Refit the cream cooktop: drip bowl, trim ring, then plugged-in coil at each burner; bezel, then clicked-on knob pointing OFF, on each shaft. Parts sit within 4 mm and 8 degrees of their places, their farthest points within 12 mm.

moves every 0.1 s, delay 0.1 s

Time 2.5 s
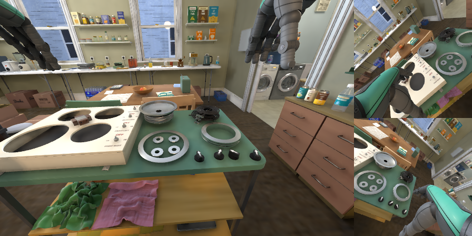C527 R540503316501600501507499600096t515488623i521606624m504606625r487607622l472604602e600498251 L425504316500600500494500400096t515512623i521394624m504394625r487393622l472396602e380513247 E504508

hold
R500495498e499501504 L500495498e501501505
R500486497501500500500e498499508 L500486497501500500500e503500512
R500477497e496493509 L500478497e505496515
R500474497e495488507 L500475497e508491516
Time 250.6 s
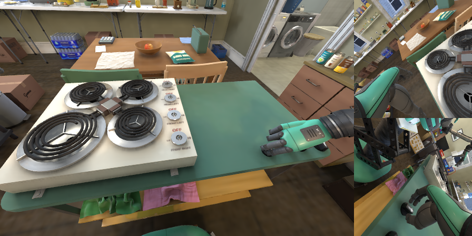C546 R583592306492593535404502471027t515526625i524568625m507568625r490540566l478539560e626520223 L387542313500600499518500402096t515512623i521394624m504394625r487393622l472396602e372532216 E490533

hold
hold
Rt500504500i500498500m500498500
Rt500506500i500496500m500496500
Rm500496500
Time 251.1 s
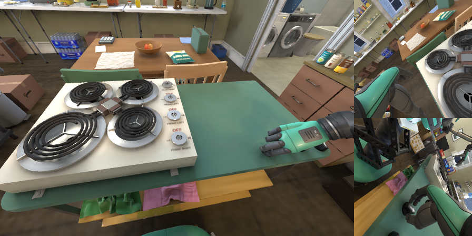C546 R583593306492593535404502471025t515527625i524567625m507567625r490540566l478539560e626521223 L387542313500600499518500402096t515512623i521394624m504394625r487393622l472396602e372532216 E490533

Rt500505500i500496500m500496500
Rt500505500i500496500m500496500
Rt500505500i500496500m500496500
Rt500505500i500496500m500495500
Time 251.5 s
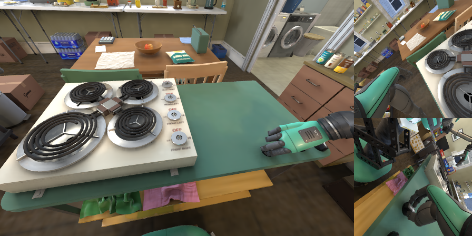C546 R583593306492593535404502471014t515533625i524562625m507562625r490540566l478539560e626521223 L387542313500600499518500402096t515512623i521394624m504394625r487393622l472396602e372532216 E490533

Rt500500499i500501500m500495500
Rt500502499i500499500m499500500
Rt501508498i499497499m500499499r500500499l500500499
Rt501514496i499494498m500497498r500500497l501500497
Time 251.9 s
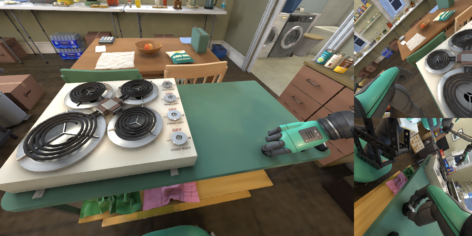C546 R583593306492593535404502471012t515534624i524562626m506560625r490540566l478539560e626521223 L387542313500600499518500402096t515512623i521394624m504394625r487393622l472396602e372532216 E490533

Rt502516495i499492498m500494497
Rt501514495i499493498m499493497r500500497l501501497
R500493500r500500497l501500497
R499486501r500500497
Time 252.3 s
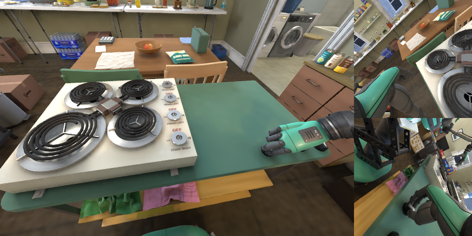C546 R583592306492593534404502471008t515537624i524561625m506560625r490540563l479540557e626521223 L387542313500600499518500402096t515512623i521394624m504394625r487393622l472396602e372532216 E490533

R494480507t501513496r500500497l500500498
R488478515500501500500
R480480525m500493497r500500497l500500498
R473483534
